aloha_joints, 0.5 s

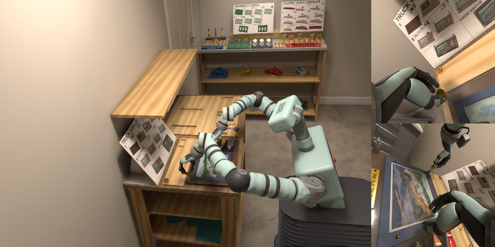R joints 111 74 -68 112 110 -73 48, 570 -121 66, 1 1 -100, 77 64 1, 30, tips 13 20 103, 20 63 105, 5 62 105. L joints 127 49 -86 83 106 -100 109, 677 93 81, 0 1 -100, -96 -28 0, 19, tips 18 -22 104, 20 -55 105, 5 -52 105. Torso joints 86. Base. Camera 347 1223 1085, 23 -82 -53, -97 -21 -10
[2.223, 0.858, -1.499, 1.444, 1.844, -1.742, 1.908, 0.24, 0.018, -0.022, 0.104, 0.020, -0.055, 0.105, 0.005, -0.052, 0.105, 1.936, 1.298, -1.187, 1.956, 1.923, -1.281, 0.845, 0.38, 0.013, 0.020, 0.103, 0.020, 0.063, 0.105, 0.005, 0.062, 0.105, 0.086, 0.000, 0.000, 0.000]

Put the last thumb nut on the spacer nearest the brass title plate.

[2.240, 0.855, -1.495, 1.427, 1.863, -1.759, 1.900, 0.44, 0.014, -0.015, 0.104, 0.020, -0.063, 0.105, 0.005, -0.063, 0.105, 1.924, 1.294, -1.196, 1.959, 1.912, -1.279, 0.842, 0.42, 0.012, 0.017, 0.104, 0.020, 0.062, 0.105, 0.005, 0.062, 0.105, 0.085, 0.000, 0.000, 0.000]
